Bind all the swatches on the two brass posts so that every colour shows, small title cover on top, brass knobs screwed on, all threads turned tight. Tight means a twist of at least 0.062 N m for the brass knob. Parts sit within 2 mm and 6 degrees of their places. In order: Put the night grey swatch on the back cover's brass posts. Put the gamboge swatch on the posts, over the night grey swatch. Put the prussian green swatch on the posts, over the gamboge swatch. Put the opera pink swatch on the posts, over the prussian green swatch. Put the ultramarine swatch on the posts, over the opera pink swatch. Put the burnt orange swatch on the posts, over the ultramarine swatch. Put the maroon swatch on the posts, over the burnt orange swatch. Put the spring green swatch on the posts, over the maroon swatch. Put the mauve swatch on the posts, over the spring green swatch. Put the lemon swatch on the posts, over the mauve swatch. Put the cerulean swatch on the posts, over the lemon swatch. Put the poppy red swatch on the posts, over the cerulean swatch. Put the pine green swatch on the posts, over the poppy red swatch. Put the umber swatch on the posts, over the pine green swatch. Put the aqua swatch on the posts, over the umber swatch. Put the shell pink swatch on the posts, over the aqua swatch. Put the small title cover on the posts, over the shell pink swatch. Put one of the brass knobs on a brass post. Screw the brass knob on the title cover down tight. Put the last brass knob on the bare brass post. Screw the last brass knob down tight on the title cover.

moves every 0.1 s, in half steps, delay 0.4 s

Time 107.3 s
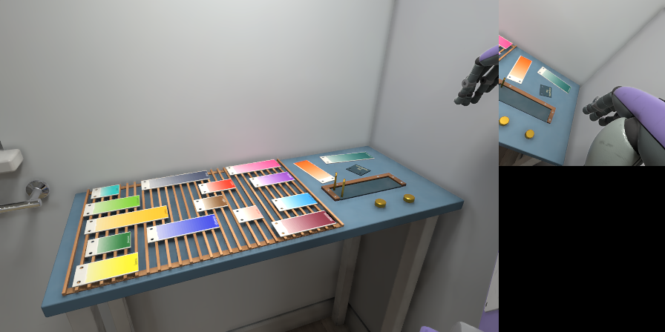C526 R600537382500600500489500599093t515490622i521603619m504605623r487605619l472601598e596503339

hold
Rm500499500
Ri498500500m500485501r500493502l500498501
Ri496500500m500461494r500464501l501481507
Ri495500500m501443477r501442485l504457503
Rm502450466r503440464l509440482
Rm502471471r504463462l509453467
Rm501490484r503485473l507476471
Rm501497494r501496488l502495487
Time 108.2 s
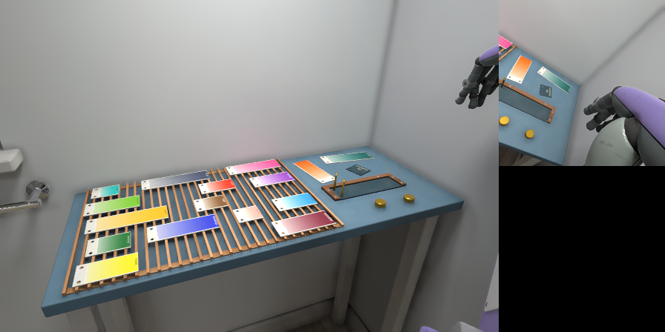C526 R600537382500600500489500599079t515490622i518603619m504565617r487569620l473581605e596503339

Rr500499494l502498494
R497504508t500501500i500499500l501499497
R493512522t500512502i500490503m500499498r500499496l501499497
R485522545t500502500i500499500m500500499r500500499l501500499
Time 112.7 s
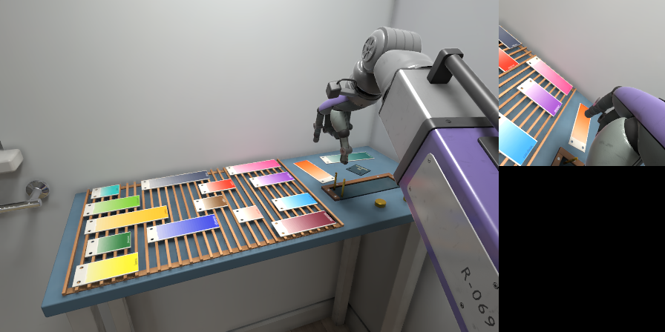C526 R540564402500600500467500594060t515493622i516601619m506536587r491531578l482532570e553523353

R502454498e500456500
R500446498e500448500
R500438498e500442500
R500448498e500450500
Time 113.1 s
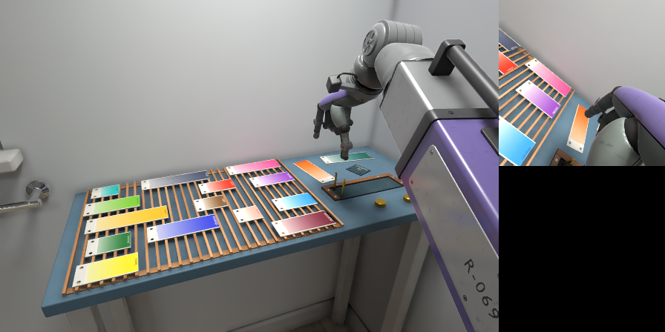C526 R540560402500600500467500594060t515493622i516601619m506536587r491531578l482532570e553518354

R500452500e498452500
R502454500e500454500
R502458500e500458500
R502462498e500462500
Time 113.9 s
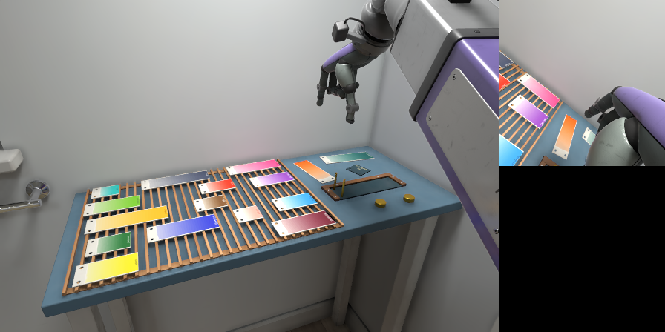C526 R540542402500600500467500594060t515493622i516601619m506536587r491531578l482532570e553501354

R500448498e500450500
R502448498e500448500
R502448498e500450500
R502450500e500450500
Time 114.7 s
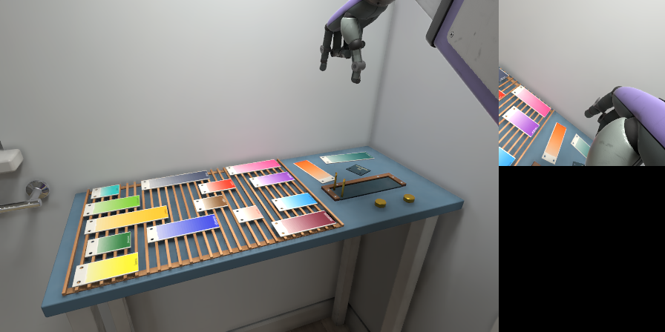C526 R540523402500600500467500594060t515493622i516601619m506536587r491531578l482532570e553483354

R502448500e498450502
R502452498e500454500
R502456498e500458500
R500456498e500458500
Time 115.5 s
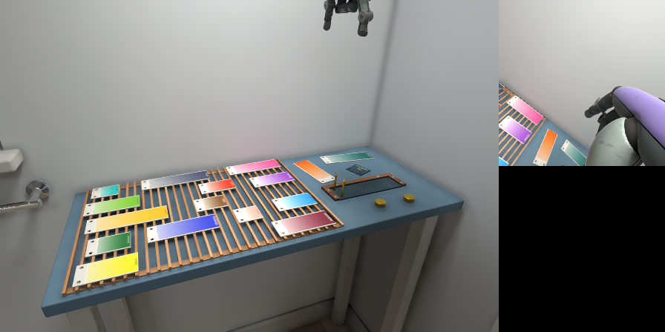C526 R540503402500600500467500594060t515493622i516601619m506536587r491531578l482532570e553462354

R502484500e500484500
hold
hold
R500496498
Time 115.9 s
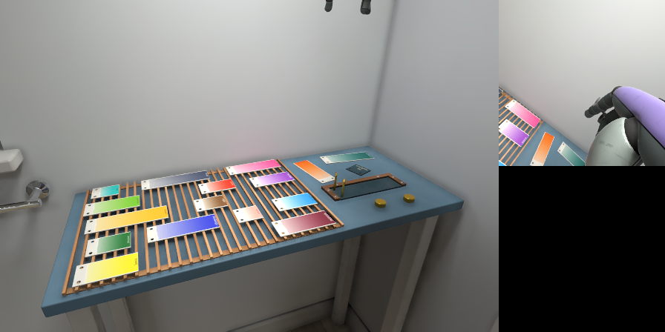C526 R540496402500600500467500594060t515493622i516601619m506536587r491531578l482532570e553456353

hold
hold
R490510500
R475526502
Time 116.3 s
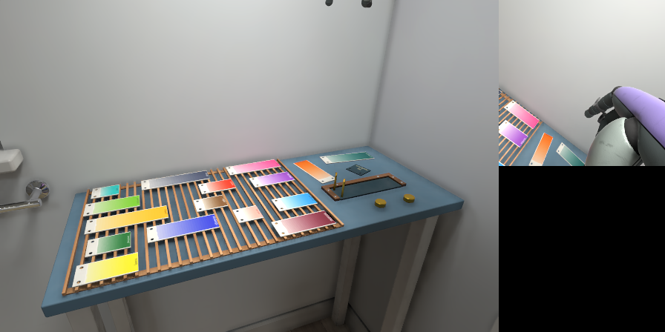C526 R540494402500600500467500594060t515493622i516601619m506536587r491531578l482532570e553454354

R453546504498500500500
R436562506
R422576505498500500500
R416582506498500500500
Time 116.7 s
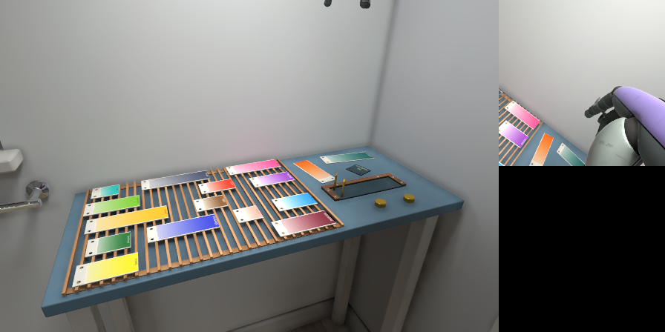C526 R538497402500600500467500594060t515493622i516601619m506536587r491531578l482532570e551456354

R414584506498500500500
R414584506498500500500
R414584506498500500500
R414584508498500500500
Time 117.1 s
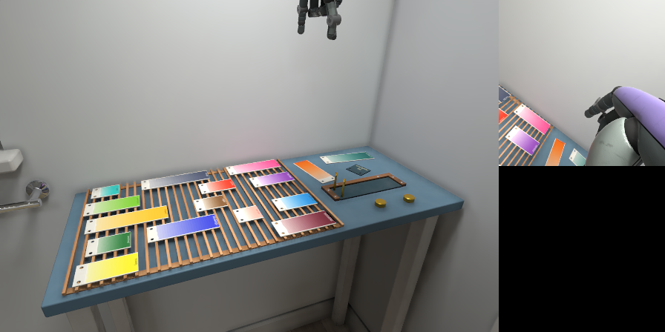C526 R524511403501600498467502594060t515493622i516601619m506536587r491531578l482532570e540467355

R415584508498500500500
R415584508498500500500
R416584506498500500500
R416586506498498500500
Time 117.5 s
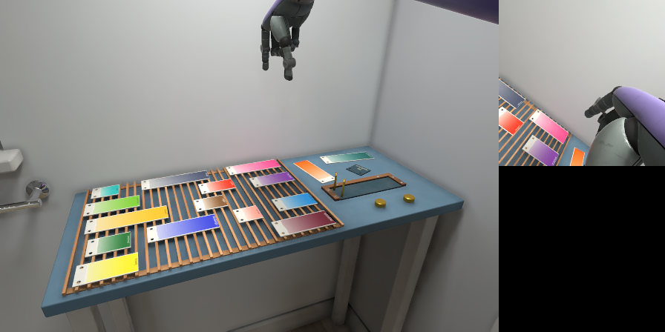C526 R506528405502600496467504594060t515493622i516601619m506536587r491531578l482532570e525480358

R416588506498498500500
R418586507498500500500
R418586507498500500500
R420586507498500500500
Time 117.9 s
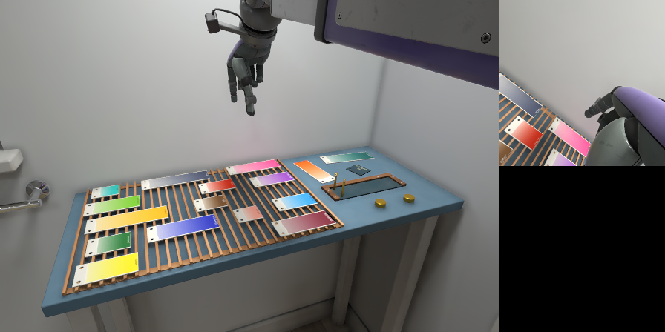C526 R492543406502600495467506594060t515493622i516601619m506536587r491531578l482532570e514490360

R420588507498500502500
R420588507498500502500
R424584506498500500500
R432578505498500500500
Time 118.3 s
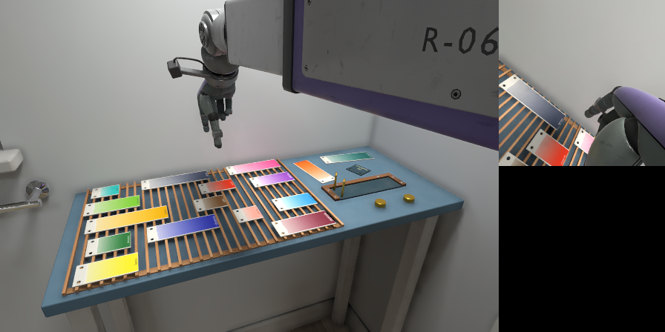C526 R473563408504600492467508594060t515493622i516601619m506536587r491531578l482532570e496508364

R453564504
R473548502
R490524500
hold
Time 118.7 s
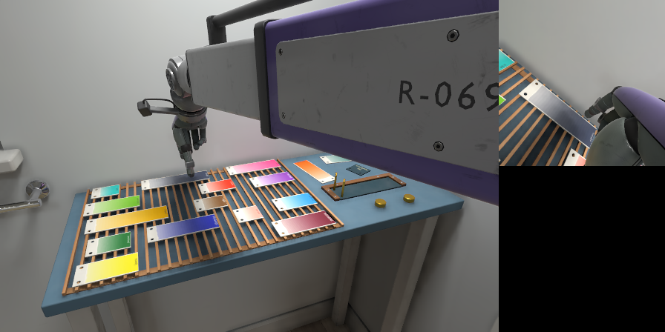C526 R460578409504599491467510594060t515493622i516601619m506536587r491531578l482532570e485519367

hold
hold
hold
hold
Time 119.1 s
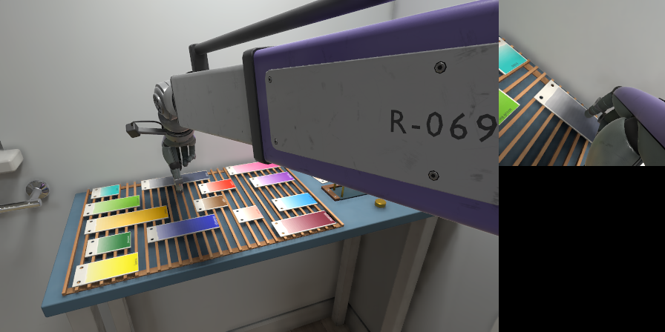C526 R454586410504599490467510594060t515493622i516601619m506536587r491531578l482532570e478529369

R504494499
hold
hold
hold
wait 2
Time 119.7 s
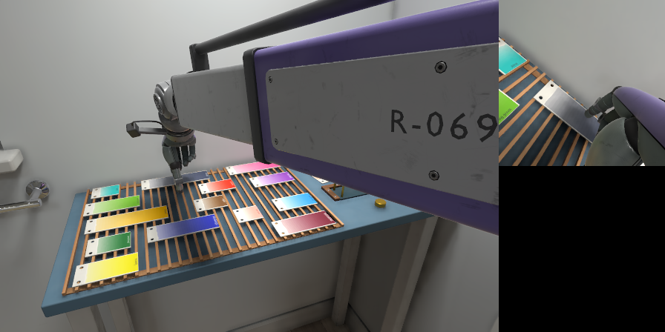C526 R454586410503599491467510594060t515493622i516601619m506536587r491531578l482532570e479528369

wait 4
R502510498
R504522499
R504528501
R504526501
R504516499
R502506498
R502504498498500500500
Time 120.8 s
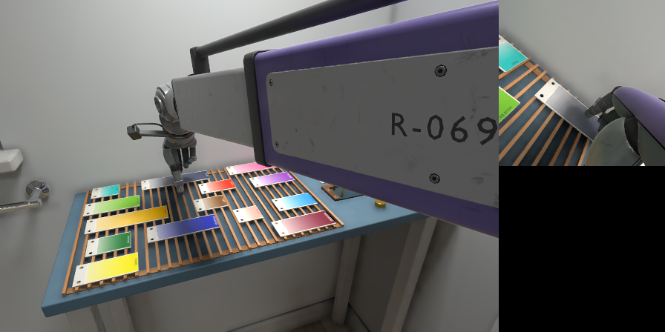C526 R455589410504599490467510594060t515493622i516601619m506536587r491531578l482532570e479531369

Ri499499500
hold
R505502493
R509500481
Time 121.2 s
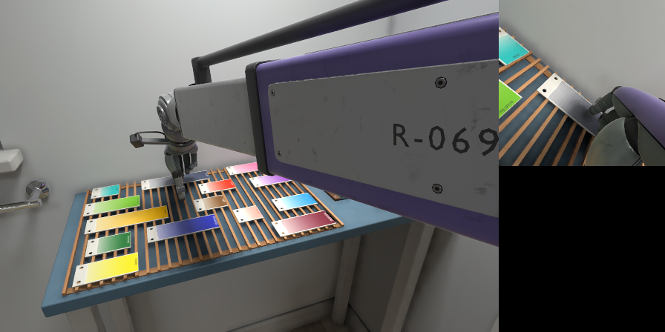C526 R455591410503600491467509594060t515493622i516601619m506536587r491531578l482532570e479533369

R513498472
R514496466i500496501
R513494472
R507492483i501496501
R503486494i501497501
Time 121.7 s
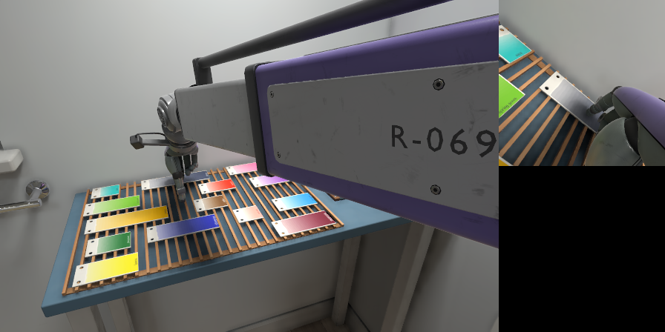C526 R455591408503600491466509594061t515493622i515603618m506536587r491531578l482532570e480533367

R502476498i500500501
R502474498i500502500
hold
hold
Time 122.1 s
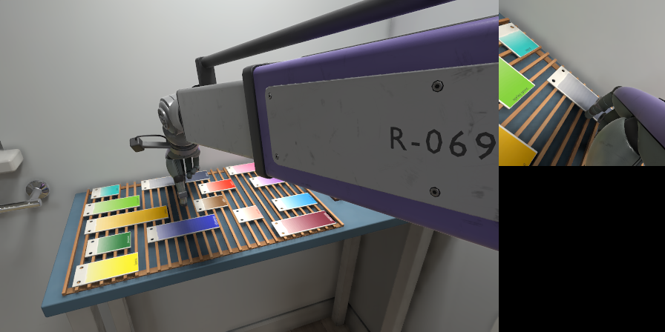C526 R457591403503599490467510594059t515493622i515599619m506536587r491531578l482532570e482532363

R502498500
hold
hold
hold
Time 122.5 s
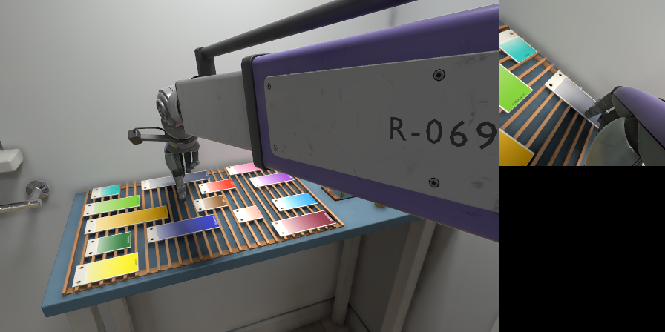C526 R457587403503599490467510594060t515493622i516601619m506536587r491531578l482532570e481529362

R498498512
R492498523
R489498531
R491498529
R495496519
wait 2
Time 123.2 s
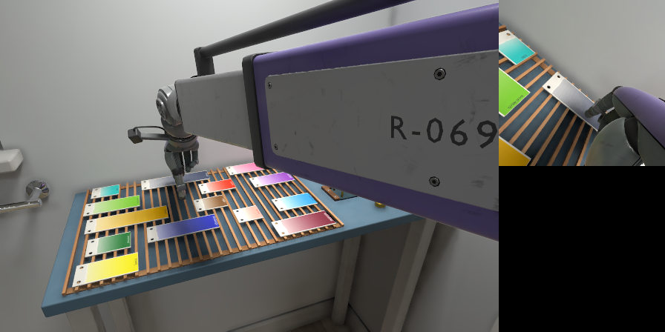C526 R456587405504599490467510594060t515493622i516601619m506536587r491531578l482532570e481529365

hold
R504506499
R505514497
R505520497
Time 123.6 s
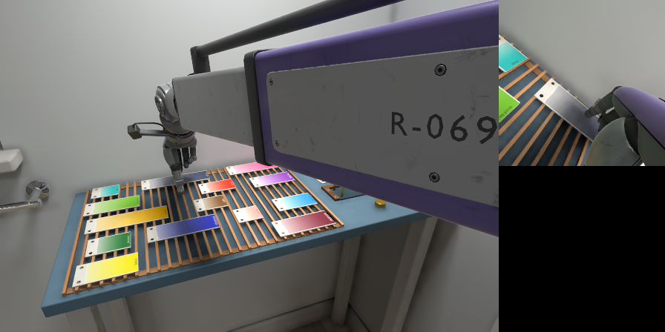C526 R454587409504599490467511594060t515493622i516601619m506536587r491531578l482532570e479529369

R503518496
R506510487
R510502475
R514500466
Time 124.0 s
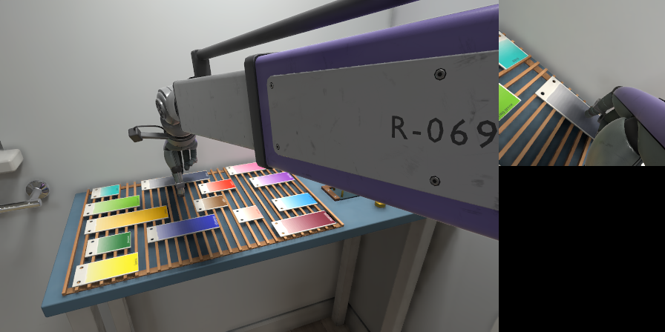C526 R455590409504599490467510594060t515493622i516601619m506536587r491531578l482532570e479531368

R514498466
R510494477
R506490491i500498501
R502480498i500499500
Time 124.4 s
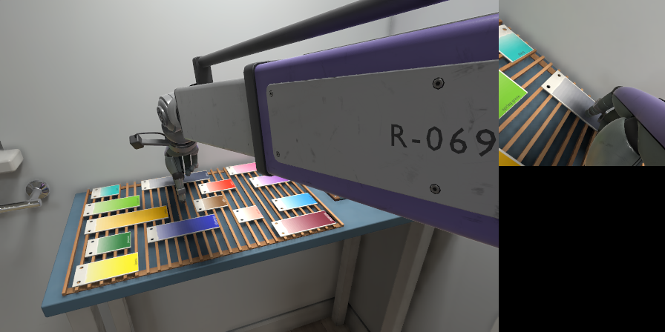C526 R456591405503599491467510594061t515493622i515602619m506536587r491531578l482532570e481532365

R502474500
R502480500
R502490498
hold
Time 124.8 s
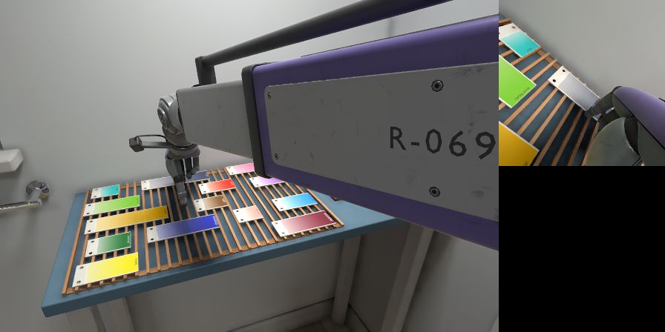C526 R457590403503599490467510594060t515493622i516601620m506536587r491531578l482532570e482532362

hold
R502498500
hold
hold
R502498500
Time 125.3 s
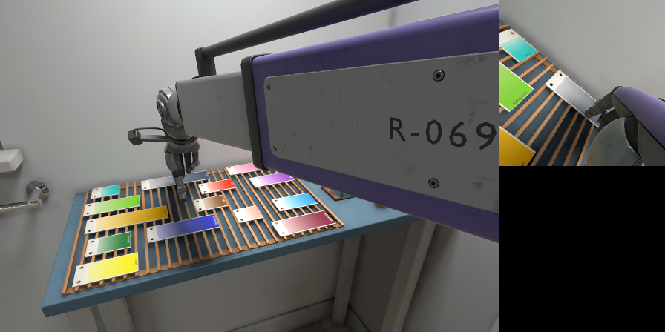C526 R457587403504599490467510594060t515493622i516600620m506536587r491531578l482532570e482529362

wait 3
R498498512
R492498523
R488498533
R489498531
R495498519
hold
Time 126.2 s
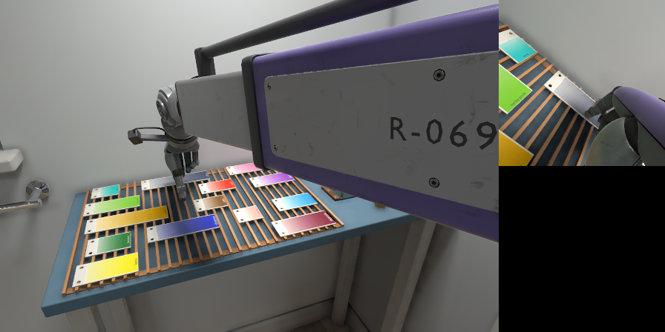C526 R457587404504599490467510594060t515493622i516600620m506536587r491531578l482532570e481529363

hold
hold
hold
hold
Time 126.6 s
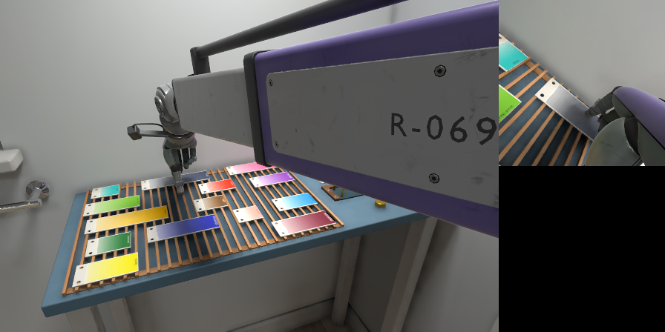C526 R455588409504599490467511594060t515493622i516600620m506536587r491531578l482532570e479529369

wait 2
R502504498
R502512498
R502518498
R503518496
R506510487
R510502475
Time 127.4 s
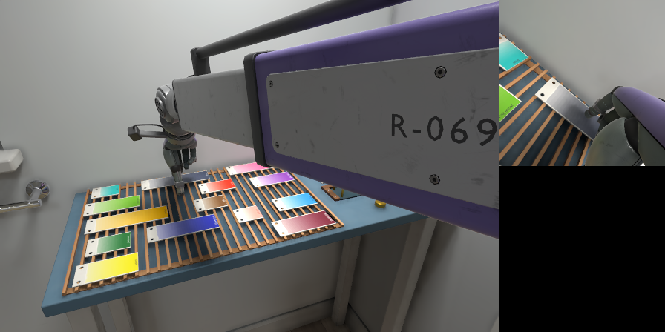C526 R455588409504599490467510594060t515493622i516600620m506536587r491531578l482532570e479530368

R513500468
R513498470
R510496479
R506490491
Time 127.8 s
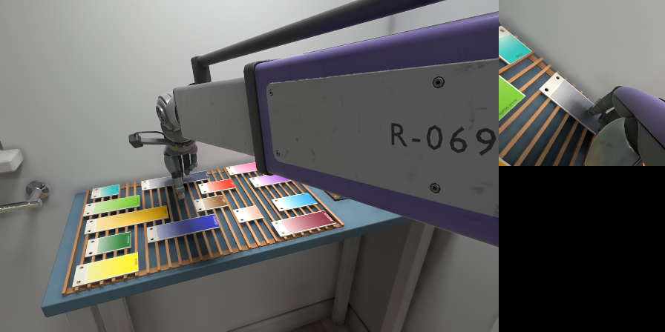C526 R455591408503599490467510594060t515493622i515602619m506536587r491531578l482532570e479532368

R502482498
R502474500
R502478498
hold
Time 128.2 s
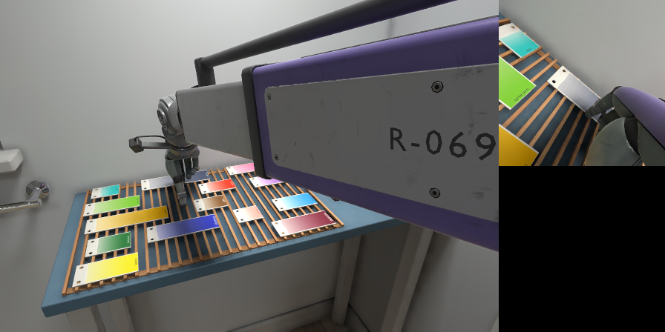C526 R457591403503599491467510594060t515493622i515601619m506536587r491531578l482532570e481532362

hold
R502498500
hold
hold
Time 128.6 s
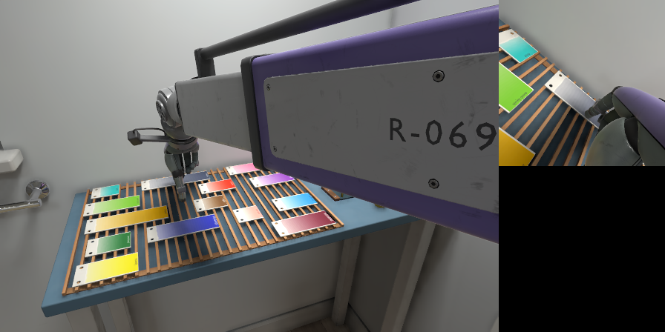C526 R457587403503599490467510594060t515493622i515600619m506536587r491531578l482532570e481529362

R498498510
R494498521
R491498529
R491498527
R495498517
hold
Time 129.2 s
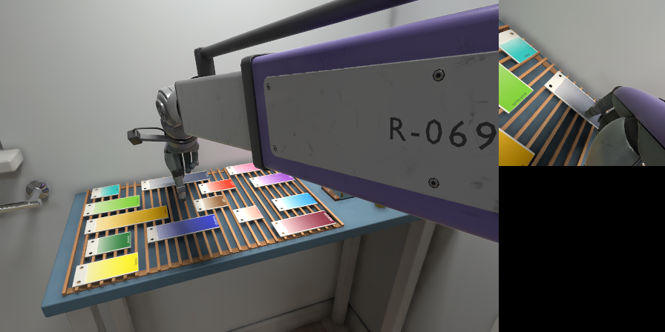C526 R457587403504599490467510594060t515493622i515600620m506536587r491531578l482532570e481529363

R502496500
hold
hold
R502506498
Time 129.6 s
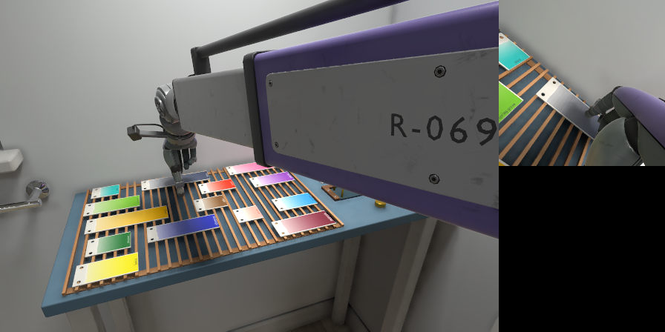C526 R455588409504599490467511594060t515493622i515600620m506536587r491531578l482532570e479529368

R502514500
R502518500
R502516498
R506510487
R510504477
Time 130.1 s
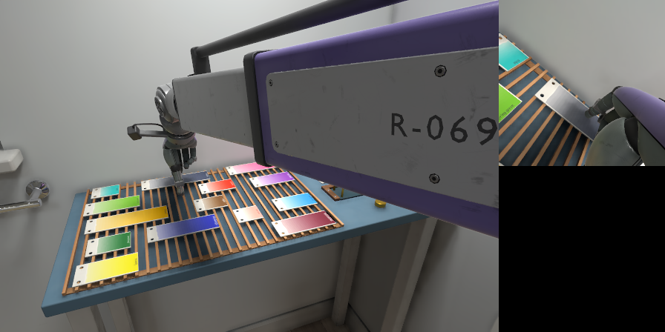C526 R455588409504599490467510594060t515493622i515600620m506536587r491531578l482532570e479530368

R513500470
R511498469
R508494479
R506490491
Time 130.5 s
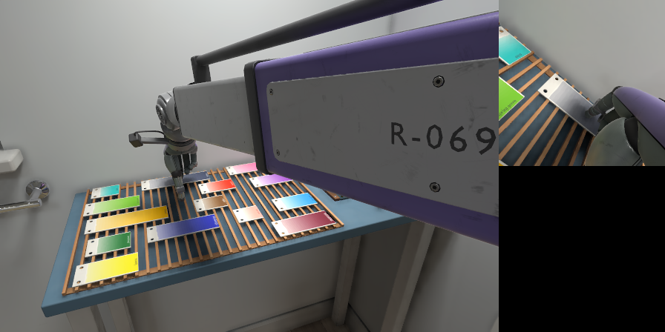C526 R455591408503599490467510594060t515493622i515602619m506536587r491531578l482532570e480533366

R502482498
R502474500
R502478500
hold
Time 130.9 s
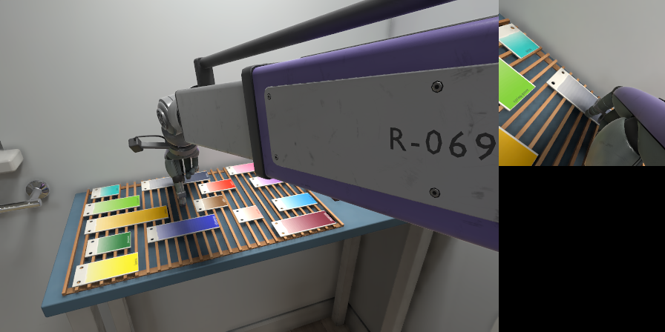C526 R456591403503600491467510594060t515493622i515602619m506536587r491531578l482532570e481532362

hold
R502498498
hold
R499498504
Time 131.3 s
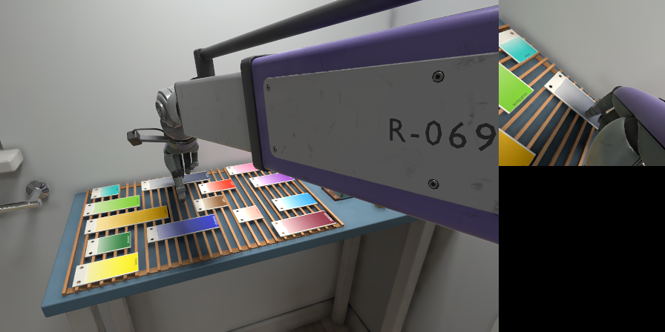C526 R457587403503599490467510594060t515493622i515600619m506536587r491531578l482532570e481529363

R495498515
R494498523
R493498527
R494498521
hold
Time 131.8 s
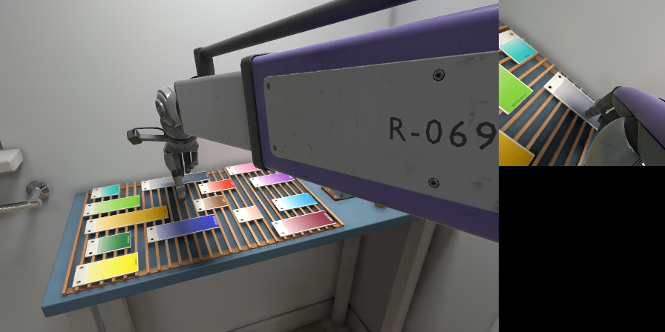C526 R456587404504599490467510594060t515493622i515600620m506536587r491531578l482532570e481529364

R502496502
hold
hold
R502506498
